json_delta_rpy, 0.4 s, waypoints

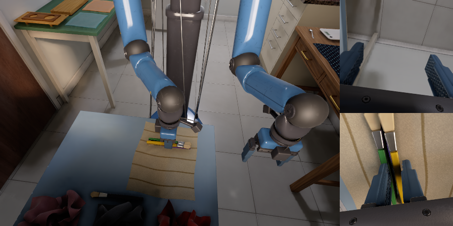R 444 0 147, 0 0 -100, 100 0 0, 20. L 505 293 220, 0 0 -100, 0 100 0, 94. Base. Camera 794 29 727, -65 -6 -76, -12 99 3

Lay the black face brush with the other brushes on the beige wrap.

{"right": {"position": {"x": -0.1, "y": 0.0, "z": 0.1}, "grip": 0.26}}
